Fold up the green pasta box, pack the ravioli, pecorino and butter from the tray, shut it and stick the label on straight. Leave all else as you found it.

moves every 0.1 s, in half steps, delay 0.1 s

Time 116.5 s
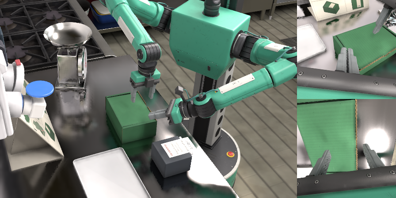C537 R506749581491600498586509550072e471673663 L515745550411542517524512596002e645686561

R476486524503466510500e486496517 L550488474465508505500
R476490526503466510496e486496519 L550492476465508507505
R475490530503466510500e486496521 L552492478465508507500
R477488530503464510496 L552496478465506507503
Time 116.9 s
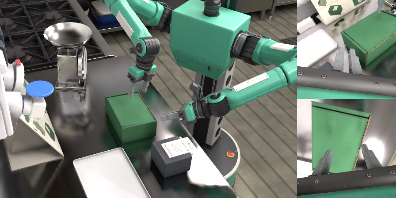C537 R501747586484599496569514571065e468671668 L526743544410541511528538588011e657686563

R475488528503464510500 L550500478465506507500
R476488526503466510496 L548506478465508507503
R476488526503466510500 L548510478465508505500
R475488528503466512497 L548514478465506505503
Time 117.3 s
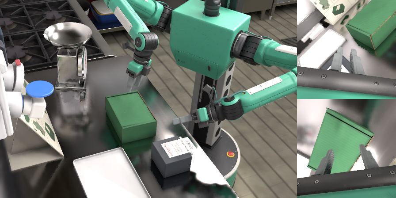C537 R496744591477597493547517587057e464670674 L537744538408539505530561573017e670692565

R475488530501466510500 L546518480465506507500
R477488528501466510496 L546522480465508507503
R477490528503466510500e485496531 L546526480465508507500
R475490528503466510496 L546528480465508507503
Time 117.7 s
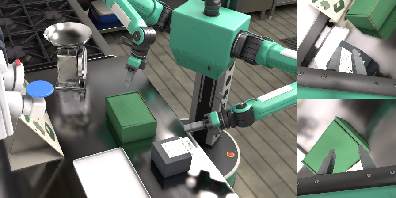C537 R491742597472595488521518596050e460669681 L547748533406535500530579553023e681702567

R475488528503466510500 L546530480465506507500
R475488528503466510496 L544530480465506507503
R475488528503466510500 L542530482467508507500
R477488528503466510497 L540528483469506505500
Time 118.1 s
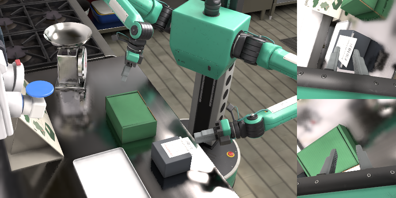C537 R485740602468593482494517598042e456669690 L557755528405530497527592529029e690715570

R477488528503464510500 L533522487473504506500
R475488528501464510496e484504543 L525514490480504504500
R475488528501466510500e484504545
R475488528503466510496
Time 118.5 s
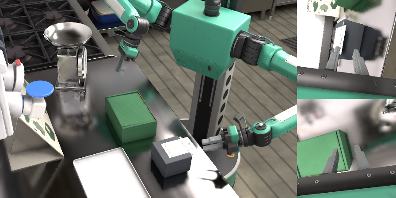C537 R480737608467591475467514593035e452670699 L564760525404526495525596511029e695723573

R475490528503466510500 L500498502
R475490528501466512496
R477488528503466512500
R477488528503466510497
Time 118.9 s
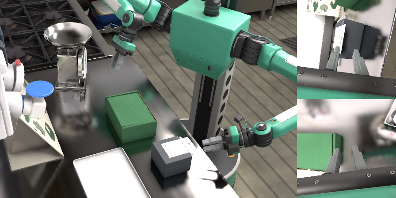C537 R475735613466589468443508582027e447673710 L564760525404526495525596511029e696723573

R478488526503466508500
R478490526501468510500
R482490521501476508500
R488494517501482506500e496508526
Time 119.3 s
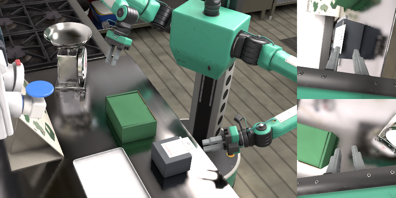C537 R470733618469587461424502565024e443678721 L564760525404526495525596511029e695723573

R493496509 L500498502
R498498504500498500497
R500498500500500500497
hold
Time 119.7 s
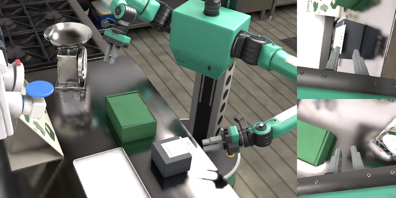C537 R469732620470587460420500560021e443679725 L564760525404526495525596511029e695723573

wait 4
R500500504
hold
R500498504
R500498504
hold
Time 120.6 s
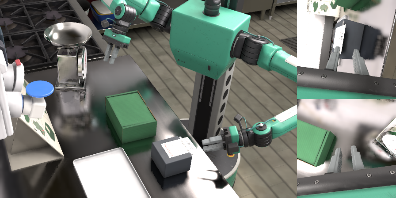C537 R469732620469586460420500561021e443679725 L564760525404526495525596511029e695723573

L498498504
L482496502
L466494501
L458494500
L458496500
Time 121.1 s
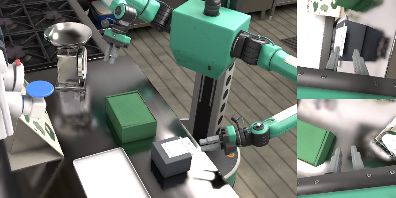C537 R469732620469586460420500561021e443679725 L560759525404526495525596511029e693723571

L464496501
L470496501
hold
L496498502
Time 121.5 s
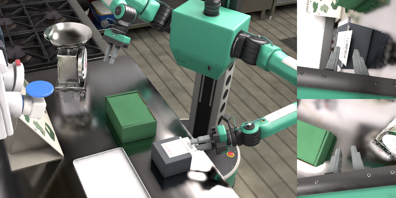C537 R469732620469586460420500561021e443679725 L552759525404526495525596511029e687722566

L500498502
L500498502500500500471
hold
hold
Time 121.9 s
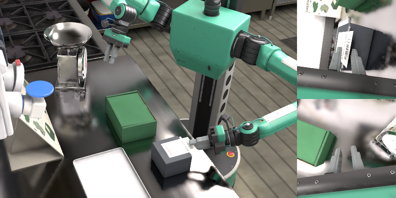C537 R469732620469586460420500561021e443679725 L551759524404526495525596512010e686722566

hold
hold
hold
hold
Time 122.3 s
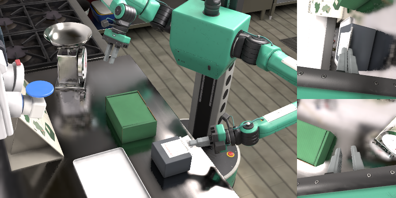C537 R469732620469586460420500561021e443679725 L551758524403524495524597511000e686723566

L502492502
L502472502
L500452502500500498500
L502444504
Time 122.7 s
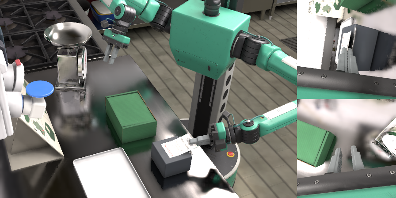C537 R469732620469587460420500561021e443679725 L551754524403525495525596511000e686721566

L500426504
L493414509
L471426532
L449450558500502500500
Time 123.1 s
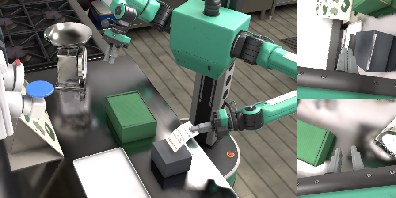C537 R469732620469586460420500561021e443679725 L550739526403526495525596511000e687712568

L433476573
L429492578500502500500
L429498582
L429500582500502500500
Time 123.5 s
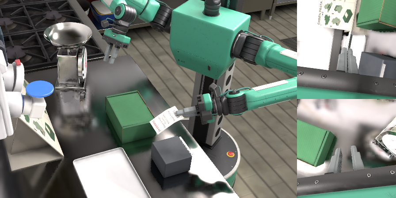C537 R469732620469586460420500561021e443679725 L536734541403526496525596511000e679703565

L429500582
L429498582498502500500
L429500582
L429502582500502500500
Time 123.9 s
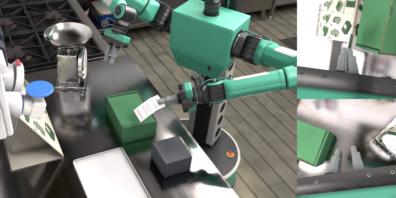C537 R469732620469586460420500561021e443679725 L520735558403526497526596510000e664695562

L429504582
L429508578
L435518573
L448530564
